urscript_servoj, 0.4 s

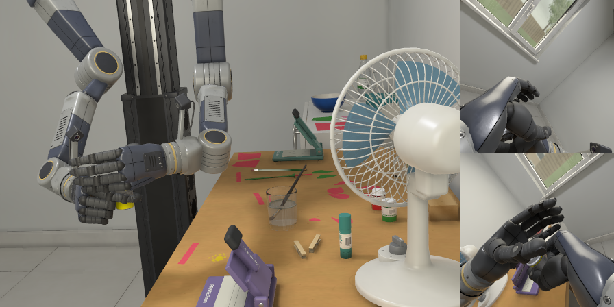R joints -66 30 100 44 73 -59 -62, 482 114 162, 9 98 -20, 99 -6 13, 4, tips 17 30 123, 18 51 122, 6 46 60, -10 43 56, -22 42 51. L joints 1 7 8 59 100 -67 -36, 477 37 233, -5 -99 -9, -99 6 -13, 66, tips 15 -7 125, 21 -87 126, 4 -89 125, -12 -90 121, -28 -91 109. Torso joints 757. Camera 1439 460 462, -96 -16 -22, -15 99 -8
servoj([-1.1563, 0.5314, 1.7480, 0.7620, 1.2659, -1.0316, -1.0797]) # right
rq_move(245) # right
set_thumb([0.017, 0.030, 0.123]) # right
set_index([0.018, 0.051, 0.122]) # right
set_middle([0.006, 0.046, 0.060]) # right
set_ring([-0.010, 0.043, 0.056]) # right
set_little([-0.022, 0.042, 0.051]) # right
servoj([0.0218, 0.1192, 0.1357, 1.0350, 1.7484, -1.1746, -0.6247]) # left
rq_move(81) # left
set_thumb([0.015, -0.007, 0.125]) # left
set_index([0.021, -0.087, 0.126]) # left
set_middle([0.004, -0.089, 0.125]) # left
set_ring([-0.012, -0.090, 0.121]) # left
set_little([-0.028, -0.091, 0.109]) # left
set_torso([0.757])

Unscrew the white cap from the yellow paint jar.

servoj([-0.8703, 0.5344, 1.5085, 0.6163, 1.1068, -1.1684, -1.0783]) # right
rq_move(255) # right
set_thumb([0.017, 0.064, 0.107]) # right
set_index([0.022, 0.027, 0.108]) # right
set_middle([0.007, 0.045, 0.063]) # right
set_ring([-0.011, 0.043, 0.056]) # right
servoj([0.0947, 0.2716, 0.1225, 0.8467, 1.6308, -1.4670, -0.5720]) # left
rq_move(69) # left
set_thumb([0.015, -0.004, 0.124]) # left
set_index([0.021, -0.088, 0.126]) # left
set_middle([0.004, -0.090, 0.125]) # left
set_ring([-0.013, -0.090, 0.121]) # left
set_little([-0.028, -0.091, 0.108]) # left
